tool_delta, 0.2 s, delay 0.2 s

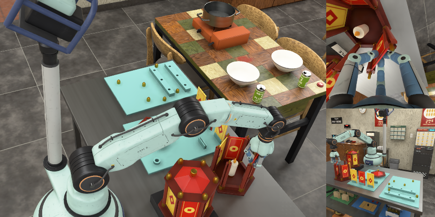R 473 1197 966, -2 100 -1, 83 1 -56, 8, tips 0 -14 146, 9 6 146, -9 6 146. Base. Camera 2186, 5 69 72, 100 -8 0

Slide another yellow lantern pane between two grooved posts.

R500500489500500500519t500491500i511505501m490505501 B500500500
